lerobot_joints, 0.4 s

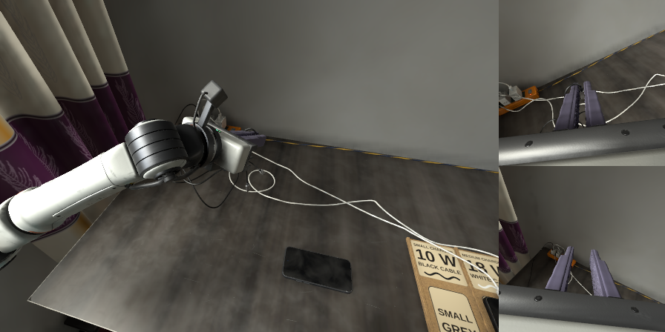R joints 110 11 -65 96 -125 96 65, 555 33 487, 85 18 -50, 21 -98 0, 30. L joints 53 34 -56 121 -152 66 40, 561 26 209, 76 -45 -48, -53 -85 -4, 10. Torso joints 298. Base. Head 5 44. Camera 152 7 521, 72 6 -69, 9 -100 0
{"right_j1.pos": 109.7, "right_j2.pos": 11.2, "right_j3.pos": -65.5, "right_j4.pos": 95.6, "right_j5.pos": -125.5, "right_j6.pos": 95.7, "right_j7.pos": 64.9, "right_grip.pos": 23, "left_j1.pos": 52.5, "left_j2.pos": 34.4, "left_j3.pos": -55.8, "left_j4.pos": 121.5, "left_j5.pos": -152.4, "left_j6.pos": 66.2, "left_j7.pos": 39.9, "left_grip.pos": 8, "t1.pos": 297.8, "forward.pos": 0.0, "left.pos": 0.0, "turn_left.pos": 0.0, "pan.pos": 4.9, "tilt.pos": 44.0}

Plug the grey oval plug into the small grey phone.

{"right_j1.pos": 114.4, "right_j2.pos": 14.6, "right_j3.pos": -62.7, "right_j4.pos": 100.8, "right_j5.pos": -118.9, "right_j6.pos": 100.6, "right_j7.pos": 67.5, "right_grip.pos": 23, "left_j1.pos": 52.5, "left_j2.pos": 34.4, "left_j3.pos": -55.8, "left_j4.pos": 121.5, "left_j5.pos": -152.5, "left_j6.pos": 66.2, "left_j7.pos": 39.9, "left_grip.pos": 0, "t1.pos": 298.5, "forward.pos": 0.0, "left.pos": 0.0, "turn_left.pos": 0.0, "pan.pos": 5.0, "tilt.pos": 43.9}
